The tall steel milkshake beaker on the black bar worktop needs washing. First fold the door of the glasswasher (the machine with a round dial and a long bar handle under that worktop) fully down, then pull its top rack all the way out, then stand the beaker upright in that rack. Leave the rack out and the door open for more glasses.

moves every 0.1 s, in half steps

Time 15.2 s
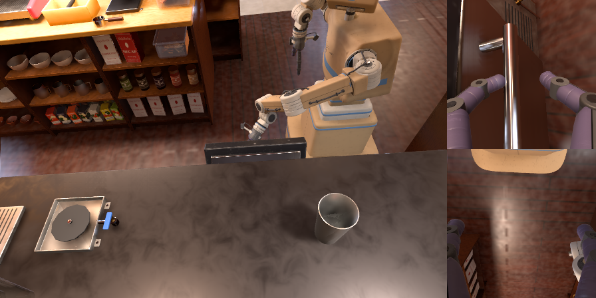C553 R566713533500600500501500400126t500426646i500574647e568640586 L493783455439559447501567574039t500530646i500474643e553705458

L469412555525500499500i500497501
L464404548530500500500i500496503
L462394539533500500500e497434468
L466390526531500499500i500499502e504436457
L473390503528502499500i500500501
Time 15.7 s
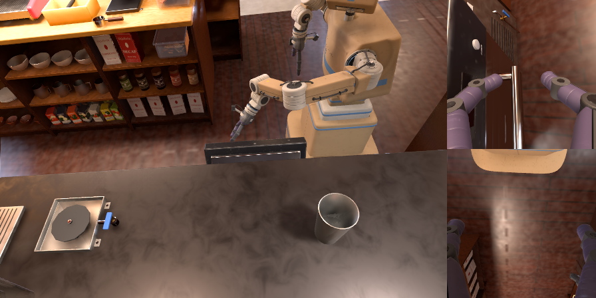C553 R566713533500600500501500400126t500426646i500574647e569640586 L484759465440572465501545589044t500531646i500470646e551688451

L481388480527502500500
L494402451521500500500e532434429
L505412429517500499500e542440419
L517432413
L524452403504500498500
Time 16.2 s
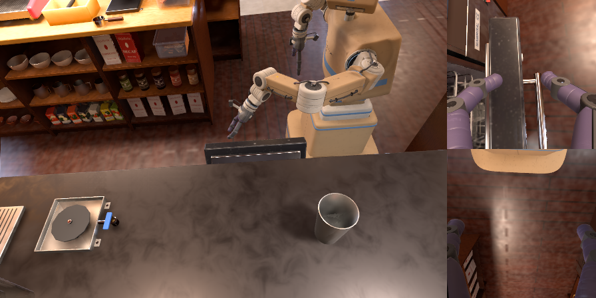C553 R566713533500600500501500400126t500426646i500574647e568640586 L484738449440576476502532595044t500531646i500470646e561673431

L528468395
L531482395497500500500
L533498392494500500500
L532516399494500500500
L529542412494500500500
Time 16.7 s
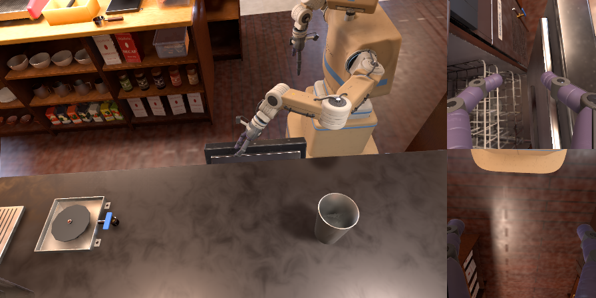C553 R566713533500600500501500400126t500426646i500574647e568640586 L491738423440576474502534594044t500531646i500470646e576674413

L527562441
L535566497501498499500
L545558552508498497500
L553552578511496497500
L563560585511496494500
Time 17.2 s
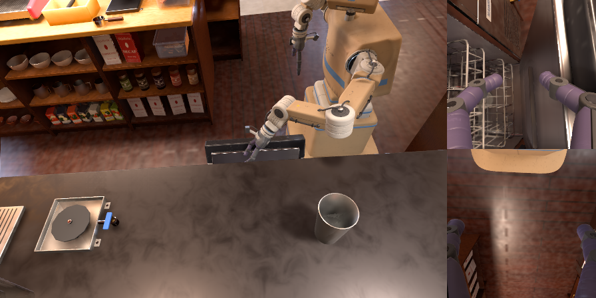C553 R566713533500600500501500400126t500426646i500574647e568640587 L500752426442578476501530595042t500529646i500470646e581681409

L562558586511494494500
L562562584511496494500t500505500
L560566582511496494500t500507501
L560568579511496494500t500508501
L559572578512496492500t500507501
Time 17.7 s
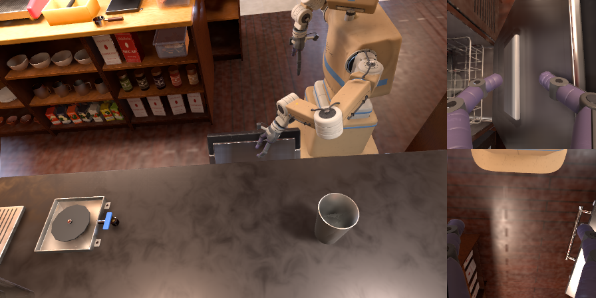C553 R566713533500600500501500400126t500426646i500574647e568640586 L515767446446582483497519598042t500528645i500470646e574688413

L557574574511496494500t500507501
L556576570511496494500
L557580568513496495500e476550535
L557584565514496494500
L555586561512496492500t500509501
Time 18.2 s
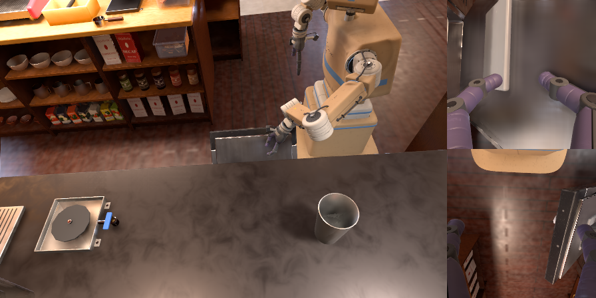C553 R566713533500600500501500400126t500426646i500574647e568640586 L529789463451587491493507600042t500528645i500470646e568700421

L552588556511496494500t500509502
L551594554513496495500
L549596550514496494500t500510502
L547600546514496494500t500510502
L546604539512498492500t500510502
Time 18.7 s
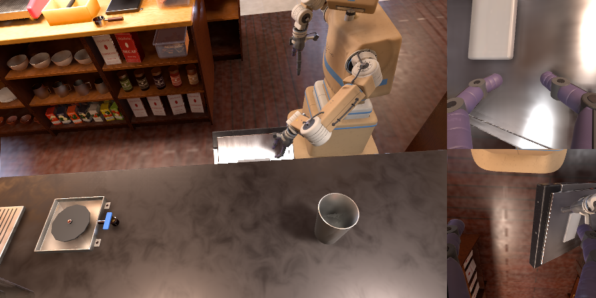C553 R566713533500600500501500400126t500426646i500574647e568640586 L540813475455589498487496599044t500530646i500470646e570716427

L543606533511498494500
L539608528513498495500
L536606522513498495500
L532602516510498495500t500504501
L526594510508498494500t500502501
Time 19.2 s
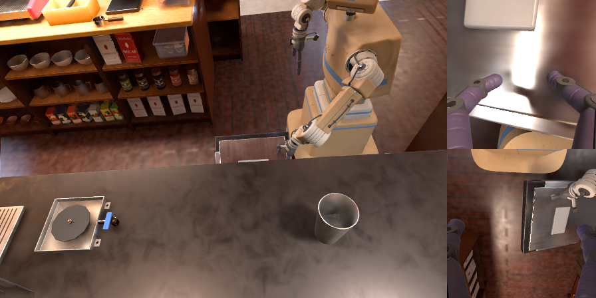C553 R566713533500600500501500400126t500426646i500574647e568640586 L548839481459591505483487598051t500538647i500470646e574730436

L520578505507500495500t500499500
L517560502t500496500
L514536499500502497500t500493500
Lt500492500
Lt500491499
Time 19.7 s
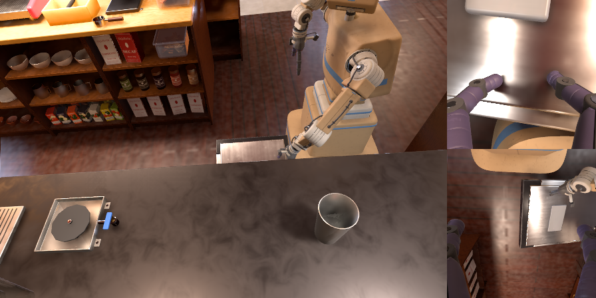C553 R566713533500600500501500400126t500426646i500574647e569640586 L550848481461592509482482597050t500537647i500470646e578736441

Lt500490499
L504514496t500500499i500492500
L505536494497500497500
L509560490498498496500t500504500
L511574488501498496500t500502501
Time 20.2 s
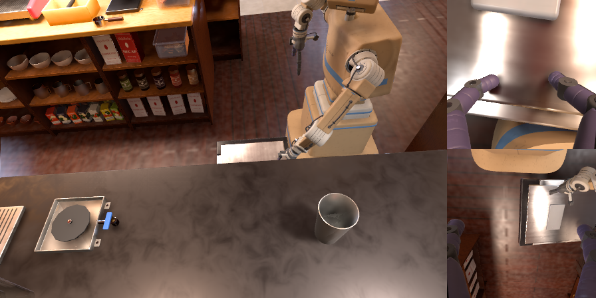C553 R566713533500600500501500400126t500426646i500574647e569640586 L551854481461592510481481596057t500539646i500466645e580740444

L512576487503498494500t500499501i500495501
L512568487503498494500i500489504
L512558487503498494500i500481506
L511544488504498496500i500474507
L509526487501498496500i500466508
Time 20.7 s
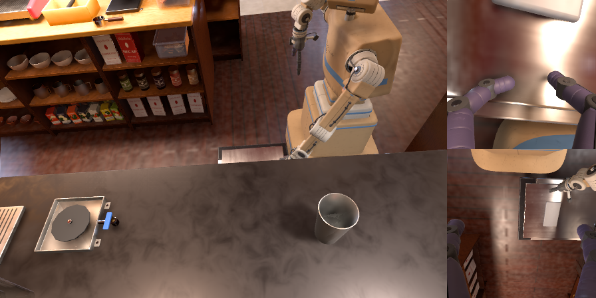C553 R566713533500600500501500400126t500426646i500574647e568640586 L552868478464593513479479595037t500538647i500485640e589749456

L505494474496500496500i500460508
L497466456490502496500i500454507
L485444440486504495500i500456503
L476432432481506494500i500481499e461442421
L471424428478506494500i500511499
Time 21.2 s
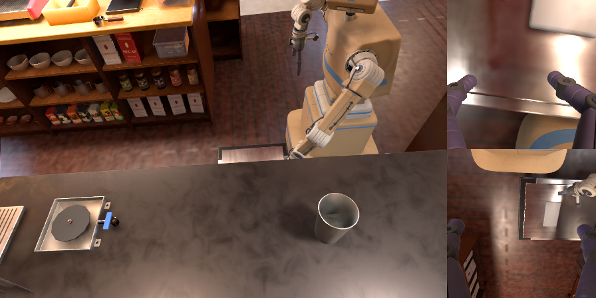C553 R566713533500600500501500400126t500426646i500574647e569640586 L549858464469595503481491598082t500538647i500440647e581740443

L470422424476508494500i500521500
L468420422474508493500i500519500
L471422425474506493500i500511500
L471420425474506493500
L471418422473506494500
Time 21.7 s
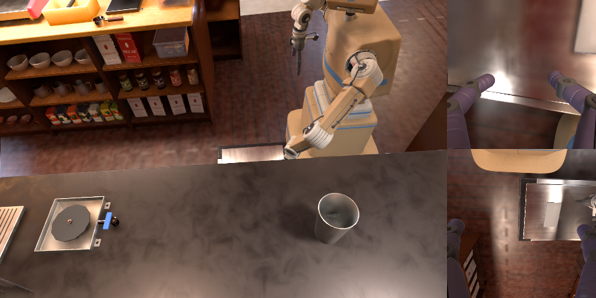C553 R566713533500600500501500400126t500426646i500574647e569640586 L542838444473595484487513598060t500538647i500461647e574724429

L472420423473506494500
L473418426474504495500
L474416428476504494500
L475414426476504494500
L475414426474504495500
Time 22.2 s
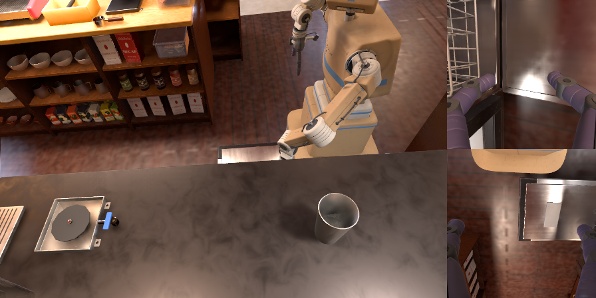C553 R566713533500600500501500400126t500426646i500574647e569640586 L536818425476591466493534594060t500538647i500462647e572710422

L477412427474504495500
L480412430474504495500
L481414431474504495500
L480414430476504497500
L481414431476502497500
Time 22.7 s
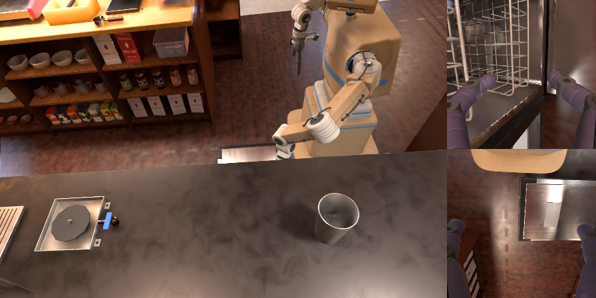C553 R566713533500600500501500400126t500426646i500574647e569640586 L530796406477583449498552585060t500538647i500462647e572698417

L483416433477502498500
L484422437479502500500
L486432441482502499500
L488446448484502499500
L489468455489502498500
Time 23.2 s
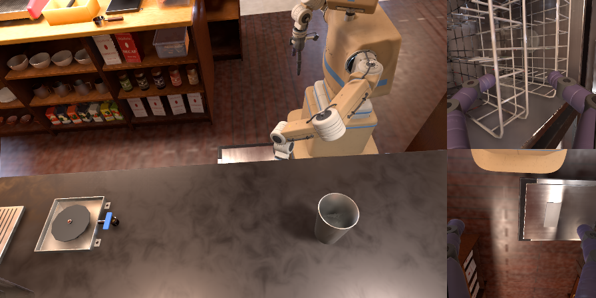C553 R566713533500600500501500400126t500426646i500574647e568640586 L526780391477574437500565576060t500538647i500462647e575690413

L491482465493500499500
L496492483494500500500
hold
L501496501
L501496501
L500500497
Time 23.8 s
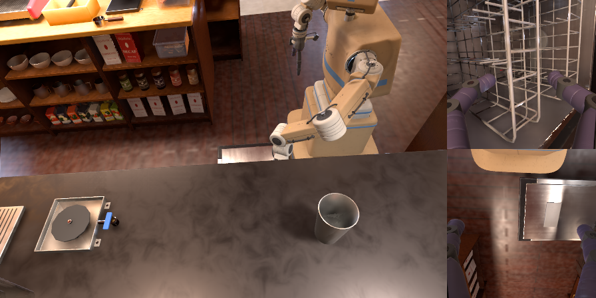C553 R566713533500600500501500400126t500426646i500574647e568640586 L525779387477572435500567574060t500538647i500462647e575690413

L497512486
L492524473
L488536462
L490542458
L491542465
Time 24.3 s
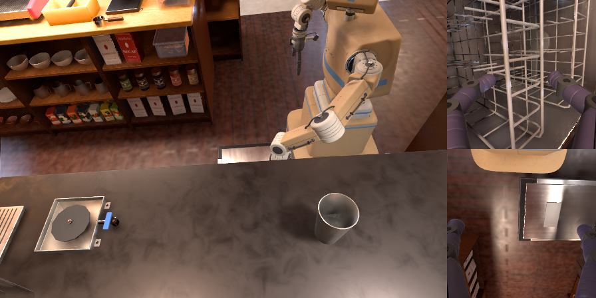C553 R566713533500600500501500400126t500426646i500574647e568640586 L523787379477572435500567574060t500538647i500462647e574694414

L493538478499502501500
L497532494
L499522510
L501510528503500503500
L504500547507502504500
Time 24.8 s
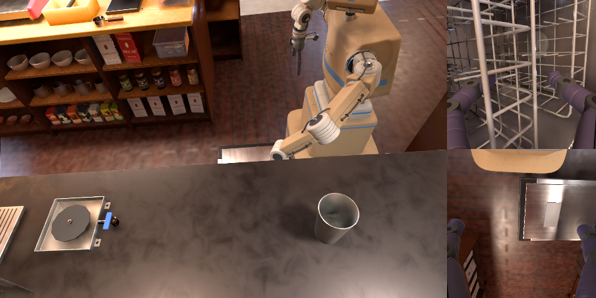C553 R566713533500600500501500400126t500426646i500574647e568640587 L522795379476572435500567574060t500538647i500462647e572700417

L503496568512504505500
L503496589514504505500
L505496602514504505500i500503499
L503496609516506506500
L505496610516506506500i500504499e481496518
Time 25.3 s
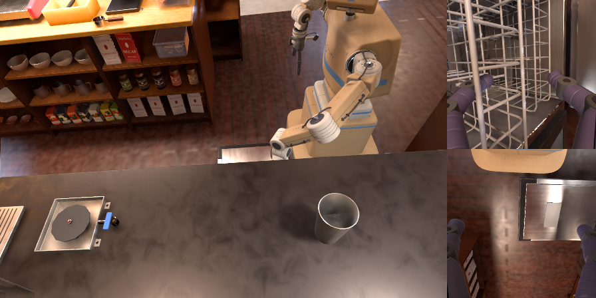C553 R566713533500600500501500400126t500426646i500574647e568640586 L522795400470578445500558581062t500538647i500460646e572698417

L504496612516504506500i500504500
L504496612516504506500
L504496612517504508500i500505500
L504498612517504508500
L504496612517504508500i500505500
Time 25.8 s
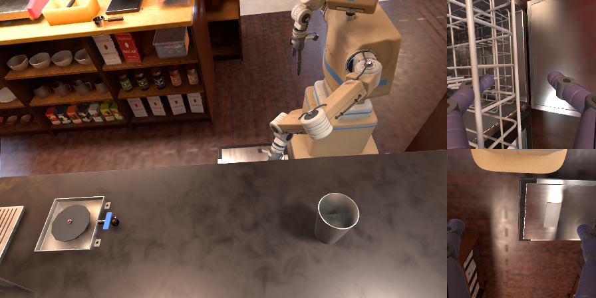C553 R566713533500600500501500400126t500426646i500574647e568640586 L522794429463583458501546589061t500538647i500461646e567699423

L503496609516502506500i500505500
L502494610517502508500
L504496612517504508500
L503496606515504508500
L503494598513502506500
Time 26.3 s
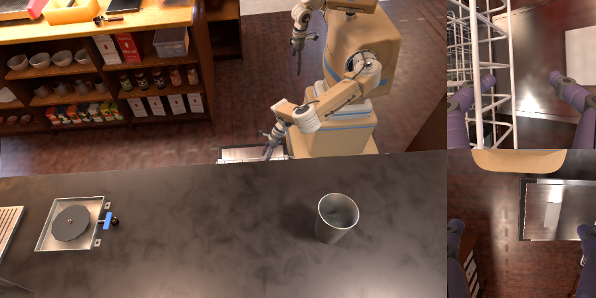C553 R566713533500600500501500400126t500426646i500574647e569640586 L522794454457585470501534594060t500538647i500462647e560702434

L503494589513502506500
L503494573512502505500
L503496559509502505500
L502496545507500504500i500502500
L503496532506500503500
